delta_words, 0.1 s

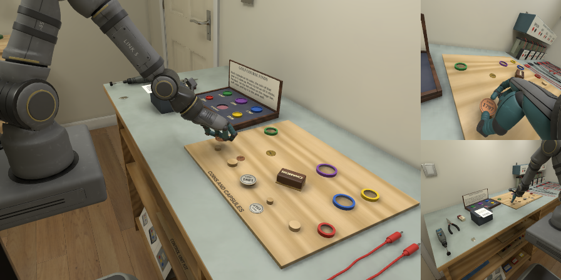R 30 424 744, 21 91 37, 86 0 -50, 18, tips 14 18 91, 14 59 92, 5 37 54. Base. Camera 456, 0 50 87, 100 0 0

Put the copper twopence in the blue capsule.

R right 34 up 9 away 59 ccw 4 close 15t500503499i500496498m500500500 B500500500
